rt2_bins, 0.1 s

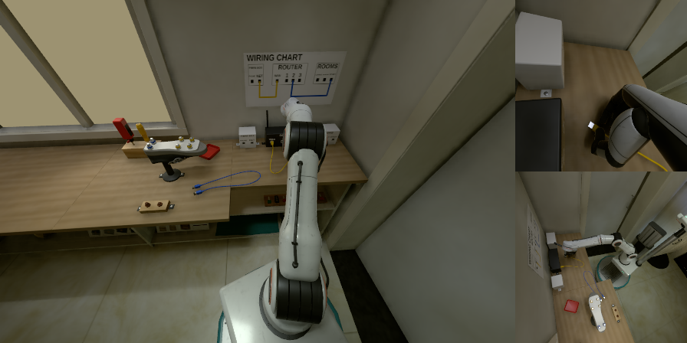R 631 -424 788, 34 4 -94, -80 -51 -31, 1, tips 25 50 155, 26 83 157, 9 62 106, -14 57 94, -31 56 84. Base. Camera 16 120 1424, 64 -30 -71, -42 -91 0

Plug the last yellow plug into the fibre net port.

0 129 128 128 128 128 128 253 128 128 128 128 128 128 128 128 128 128 128 128 128 128 128 128 128 128
